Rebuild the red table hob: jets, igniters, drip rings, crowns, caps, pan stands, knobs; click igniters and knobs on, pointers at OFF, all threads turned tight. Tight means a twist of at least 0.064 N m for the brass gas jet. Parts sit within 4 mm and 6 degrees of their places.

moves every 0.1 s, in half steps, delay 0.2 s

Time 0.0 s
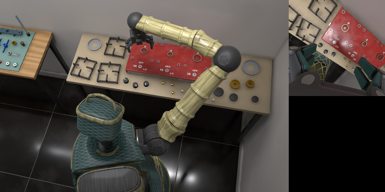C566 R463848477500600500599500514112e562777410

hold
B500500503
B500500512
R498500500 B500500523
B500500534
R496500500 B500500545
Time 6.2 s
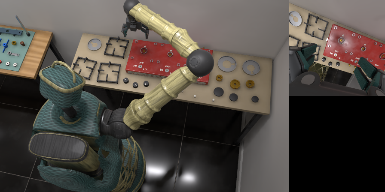C566 R466848494500600501598500479112e536777398

B500500431
B500500435
B500500440
B500500444
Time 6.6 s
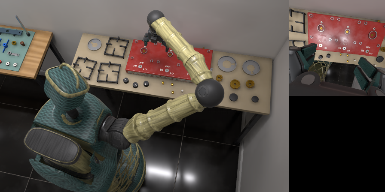C566 R493848473500600501591500459112e540777364

B500500449
B500500455
R498500502 B500500461
B500500467
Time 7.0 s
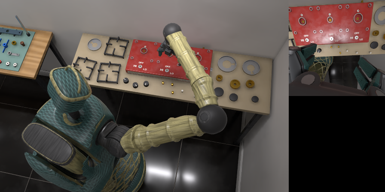C566 R509848454500600501583500445112e539777338

B500500472
R498498502 B500500479
B500500486
R498500504 B500500493
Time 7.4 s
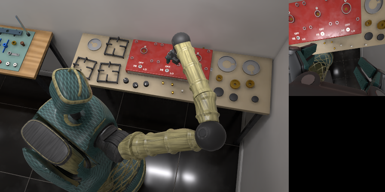C566 R517848443500600501578500438112e536777325

hold
hold
hold
hold
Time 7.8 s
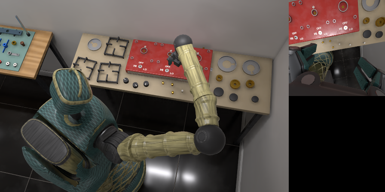C566 R518848441500600500577500437112e535777323

R496504500500492500494
R494510498500484500477
R490522496500472500500
R486536494500458500467
R480556490500444500500e530540502
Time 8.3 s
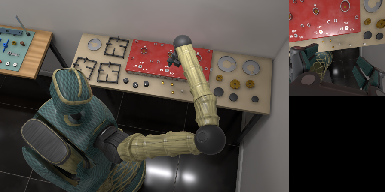C566 R517850441500600500583500444088e537779323

R478572488500434500465e536548504
R478586488500428500500e534548508
R474594488500428500485e534550512
R476596490500434500500e532550514
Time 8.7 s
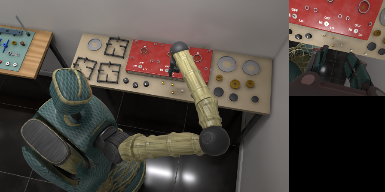C566 R513863439500600500599500486043e544788325

R480596490500442502500e528546518
R484590492500456502500e524540518
R488578494500468500500e518532518
R492558496500478500500e514524514
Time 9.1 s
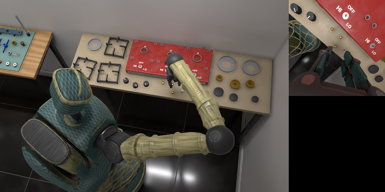C566 R508885436500600500594500533036e550798329

R496540498500488500500e510516510
R498524498
R498512500500498500500
R498504500
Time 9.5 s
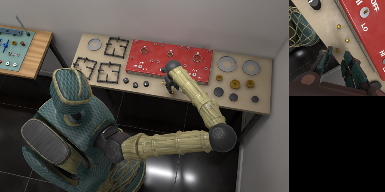C566 R507897436500600500588500547036e552802332

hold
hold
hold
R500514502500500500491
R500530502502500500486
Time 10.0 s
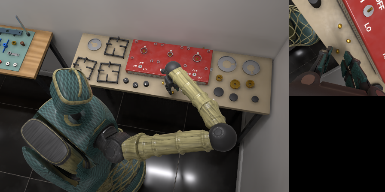C566 R507898436500600500588500547036e552802332

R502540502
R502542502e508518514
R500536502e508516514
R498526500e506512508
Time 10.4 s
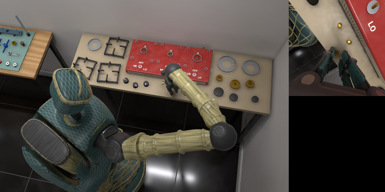C566 R507905436500600500588500547022e554805334

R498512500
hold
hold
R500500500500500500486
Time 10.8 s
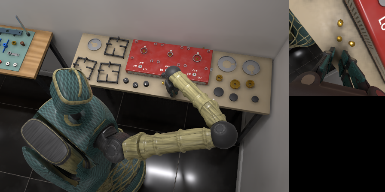C566 R507910436500600501588500547022e554806336

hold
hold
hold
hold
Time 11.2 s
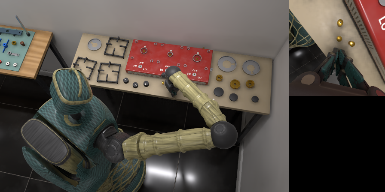C566 R507910436500600501588500547007e554806336

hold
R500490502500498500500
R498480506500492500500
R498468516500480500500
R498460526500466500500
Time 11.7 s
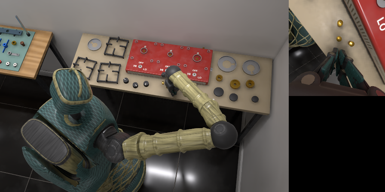C566 R507908437500600501587500549007e554805335

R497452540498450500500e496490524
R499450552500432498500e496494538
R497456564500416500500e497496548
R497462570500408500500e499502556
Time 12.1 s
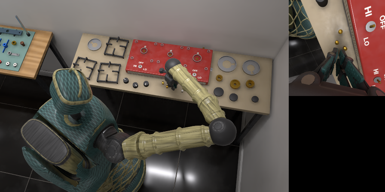C566 R507898445500600500562500578007e553803340

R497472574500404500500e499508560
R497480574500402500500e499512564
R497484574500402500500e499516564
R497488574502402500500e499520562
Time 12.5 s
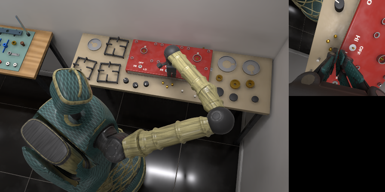C566 R507891461500600499494501600007e552804354

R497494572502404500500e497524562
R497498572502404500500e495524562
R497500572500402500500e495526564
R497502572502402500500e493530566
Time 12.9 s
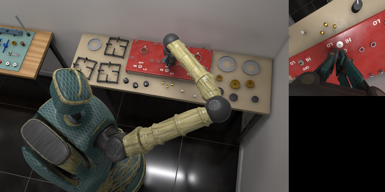C566 R506889477500600500428500570007e552809369

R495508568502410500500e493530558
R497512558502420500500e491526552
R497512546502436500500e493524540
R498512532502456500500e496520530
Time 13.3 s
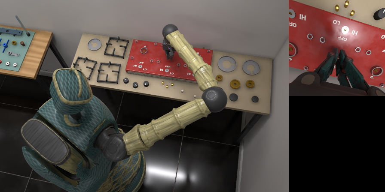C566 R506890492500600500400500508007e550815382

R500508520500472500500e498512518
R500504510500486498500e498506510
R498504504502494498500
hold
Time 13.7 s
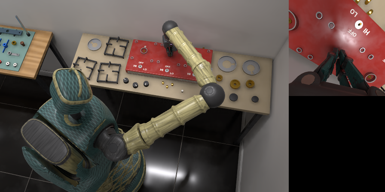C566 R505892497500600500401500484007e549818387

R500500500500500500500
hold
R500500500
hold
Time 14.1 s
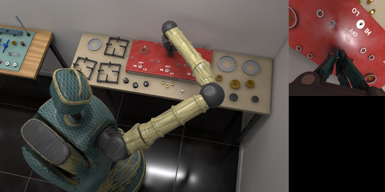C566 R505893497500600500401500483007e549818387

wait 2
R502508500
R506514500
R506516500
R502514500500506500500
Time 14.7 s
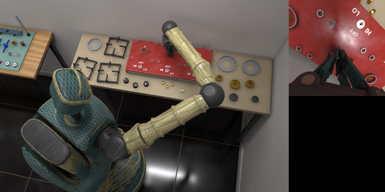C566 R506894497500600500401500483007e549819387

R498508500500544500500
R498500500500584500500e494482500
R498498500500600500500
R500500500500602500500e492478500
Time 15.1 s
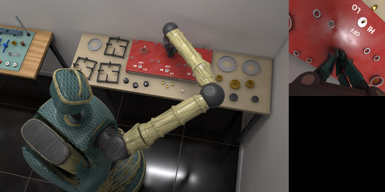C566 R506896497500600500400500506007e549818387

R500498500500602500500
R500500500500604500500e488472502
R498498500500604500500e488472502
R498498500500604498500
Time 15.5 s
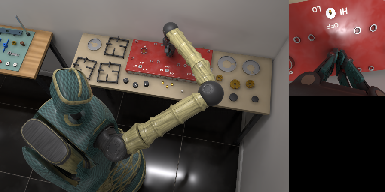C566 R506896497500600500434500575007e546812387

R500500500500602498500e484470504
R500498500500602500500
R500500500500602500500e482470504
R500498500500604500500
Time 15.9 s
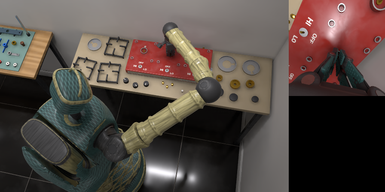C566 R506896497500600500507500600007e543805388

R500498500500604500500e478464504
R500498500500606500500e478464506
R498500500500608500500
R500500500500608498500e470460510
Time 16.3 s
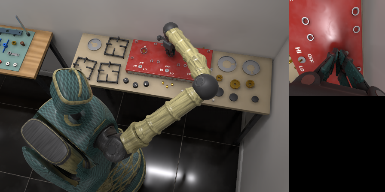C566 R506896497500600500576500564007e538797389

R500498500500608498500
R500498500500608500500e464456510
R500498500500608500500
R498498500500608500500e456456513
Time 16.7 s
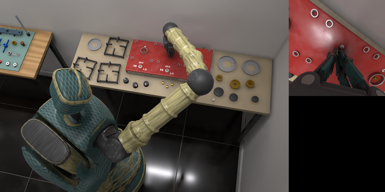C566 R506896497500600500599500487007e530787392

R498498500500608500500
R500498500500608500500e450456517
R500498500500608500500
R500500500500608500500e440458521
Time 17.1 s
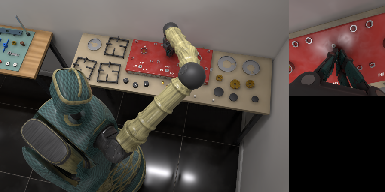C566 R506896497500600500557500418007e520777395

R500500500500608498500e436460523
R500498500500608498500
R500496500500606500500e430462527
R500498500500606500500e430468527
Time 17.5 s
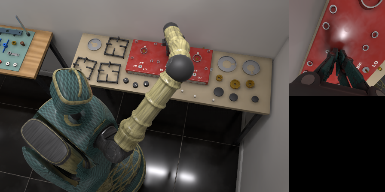C566 R506896497500600500478500403007e505768401

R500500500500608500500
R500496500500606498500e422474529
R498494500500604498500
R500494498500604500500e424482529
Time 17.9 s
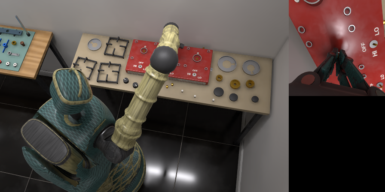C566 R506896497499600500413500450007e489762407

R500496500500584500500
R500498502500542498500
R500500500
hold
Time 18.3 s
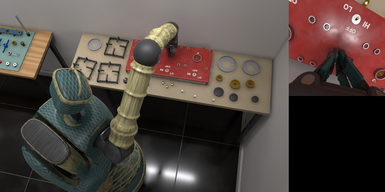C566 R506895497500600500401500516007e476759412

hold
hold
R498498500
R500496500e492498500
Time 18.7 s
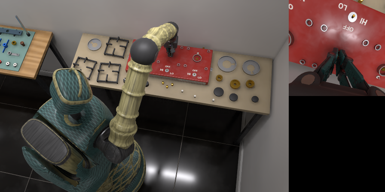C566 R506895497500600500401500517007e475759412

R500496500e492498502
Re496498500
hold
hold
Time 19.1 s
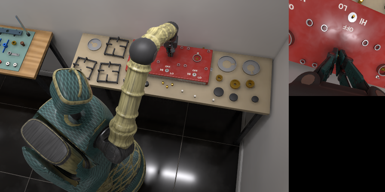C566 R506895497500600500401500517007e474759413

R498496496500492500500e490496500
R498494490500480500503e480492500
R496490484500464500500e478488494
R496488476500448500503e500486478
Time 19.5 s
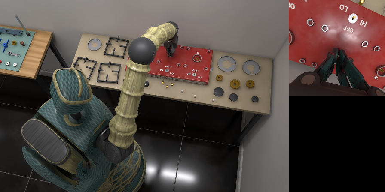C566 R506894496500600500400500509010e472758412

R496490466500430500500
R497492460500416502505
R495492458498408502500e571490439
R493494456498402500504e577496435
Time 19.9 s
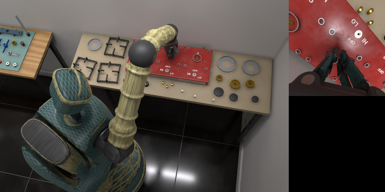C566 R505892489500600500409500459018e478755404

R493496456500400500500e577502433
R493498454500398500504e577506435
R493498454498398500500e579512435
R493500454498400502504e579520437
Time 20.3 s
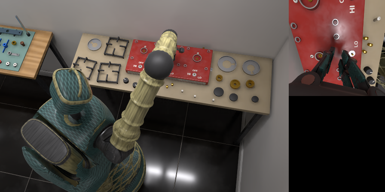C566 R504891479500600501463501407027e494754389

R493502454498400502500e577526437
R493502454500400500503e575530437
R493502454500398500500e573534439
R491504454498398500500e571538443
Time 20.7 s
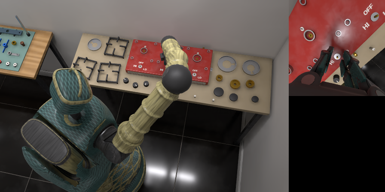C566 R502891469500600501539500408034e511759375

R493506456498400502500e567542445
R493506456498400502500e563544445
R493510454500400500500e559546447
R493512456500402500500e555546451
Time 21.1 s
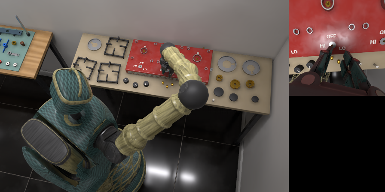C566 R501892459500600500593500462034e526768362

R493514460498408500500e549546459
R492516464498418500500e540542465
R494516472500436500500
R496514480500452500500
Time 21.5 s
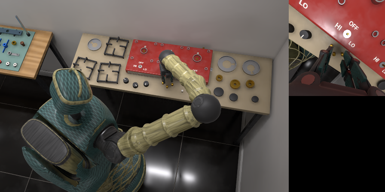C566 R500895450500600500595500531034e537778352

R496510486498472500500
R498506494500486500500
R498504498500494500500
hold
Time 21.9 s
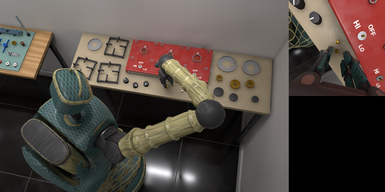C566 R499898447500600500584499554034e539781350

hold
hold
hold
R500514500500500500490
R500528500500500500488e510514512
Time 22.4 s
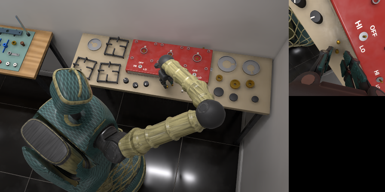C566 R499898446500600500584500555034e539781350

R500532502
R500528500
R500524500
R498522500
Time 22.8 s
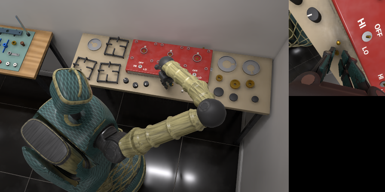C566 R499904446500600500584500554022e541784353

R498522500
R500520500
R500510500
hold
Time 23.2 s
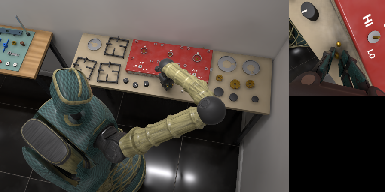C566 R499909446500600500584500555022e541785356

hold
R500500500500500500486
hold
hold
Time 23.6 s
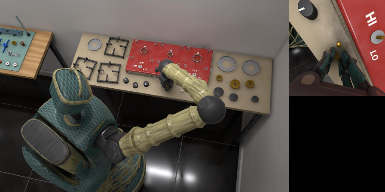C566 R499910446500600500584500555022e541785356

R498500502500500500497
hold
hold
hold
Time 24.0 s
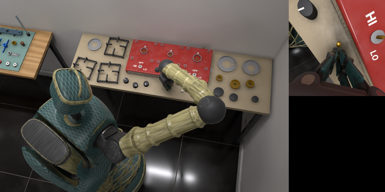C566 R499910447500600500584500555008e541785357

hold
R500490500
R500478500e502500484
R500464504500494500500
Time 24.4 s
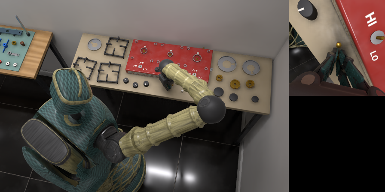C566 R499909447500600500584500555008e541785356

R502452508500486500500
R502444520500472500500
R504442530500454500500
R505448544500434500500e510516508
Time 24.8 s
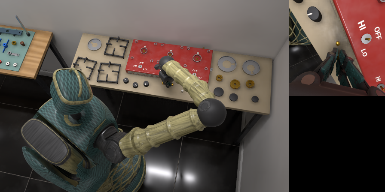C566 R499899449500600500577500564008e541784352

R507458554498418500500e516528524
R509472562498408500500e518534536
R509482564500402500500e517536542
R509488564502402500500e515536544
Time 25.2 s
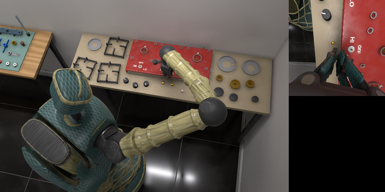C566 R501889460500600500527500596008e543788357

R507492564502402500500e511538548
R507496566500400500500e509540550
R507500566500400500500e507540552
R507502564500400500500e507540550
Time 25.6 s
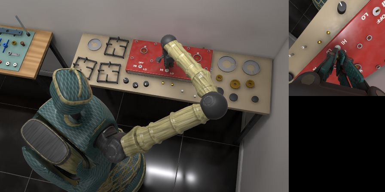C566 R503887474500600500454500589008e546797367

R507506562502402500500e505540550
R507510560502406500500e503538548
R507514556500412500500e501538546
R507516548500426500500e499532540
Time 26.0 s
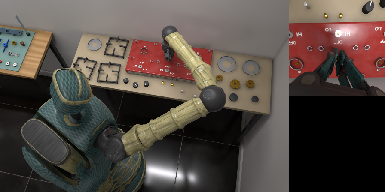C566 R505888488500600500406500534008e547806379

R504516536502442500500e500528530
R502512522502462500500
R502508512502480500500
R500504506502492500500
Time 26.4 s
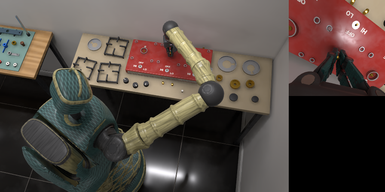C566 R506892496500600500401500489008e547812386

hold
hold
R500500500500500500500
hold
hold
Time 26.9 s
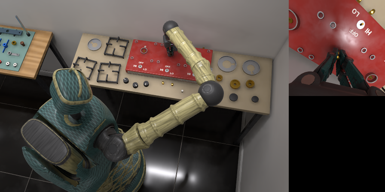C566 R506892497500600500401500485008e547812386

hold
R496508500
R496516502
R498518502
R500514500500506500500
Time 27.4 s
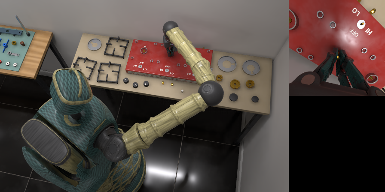C566 R506894497500600500401500485008e547813387

R500510498500544500500e496494504
R500504500500584500500e492482504
R500504500498600500500
R500504500498604500500e484472506
